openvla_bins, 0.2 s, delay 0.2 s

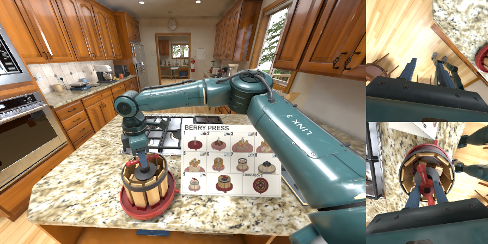R -141 133 433, 2 87 48, 41 44 -80, 33. L -512 172 214, -1 89 46, 89 -20 40, 52. Base. Camera 524, 0 -88 -48

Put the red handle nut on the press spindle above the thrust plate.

128 128 128 128 128 128 112 128 128 128 128 128 128 121 128 128 128
